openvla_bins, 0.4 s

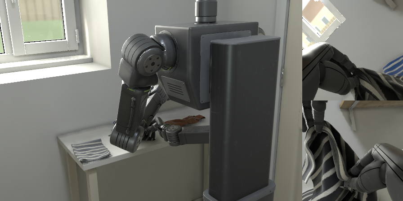R -20 122 1500, -77 29 57, 25 -68 69, 0, tips 11 34 105, 17 41 105, 2 38 106, -10 38 102, -23 40 92. L -67 26 1487, -30 67 67, 51 71 -49, 0, tips 13 -37 103, 17 -49 105, 3 -48 106, -11 -42 102, -23 -44 92. Base. Camera 1420, -3 -96 -29

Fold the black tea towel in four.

139 117 129 156 117 91 0 128 128 128 128 128 128 128 128 128 128 128 128 128 128 128 117 130 123 128 151 135 1 128 128 128 128 128 128 128 128 128 128 128 128 128 128 128 128 128 128
